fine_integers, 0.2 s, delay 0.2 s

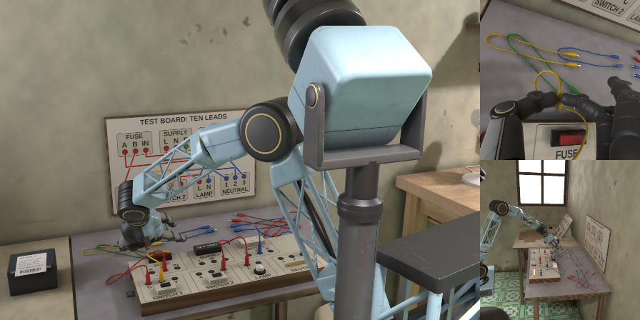R 789 196 888, 59 -30 -74, -18 -95 24, 3, tips 0 -16 158, 30 96 176, 0 11 160, -30 107 171. Camera -469 645 1519, 82 -51 -27, -53 -85 0
78943,19590,88826,26855,-1357,9381,343,0,-1587,15782,3034,9558,17591,0,1086,16038,-3034,10730,17078

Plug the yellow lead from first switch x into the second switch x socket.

78168,19746,87998,26956,-1359,9236,0,0,-987,15482,3034,9459,17591,0,86,15538,-3034,10882,16951
